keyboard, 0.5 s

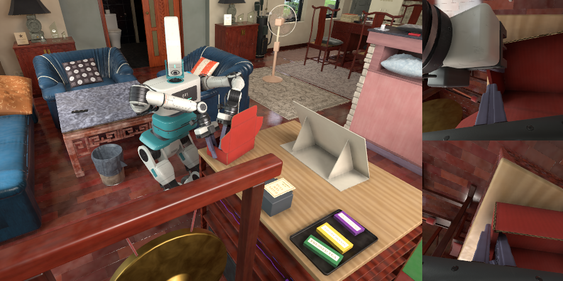R 26 796 1132, 32 89 -32, 70 0 71, 9. L 54 734 1116, -23 89 -39, 66 44 61, 0. Base. Camera 1680, 0 53 85, 100 0 0

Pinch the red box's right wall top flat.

R> z5 L> f1
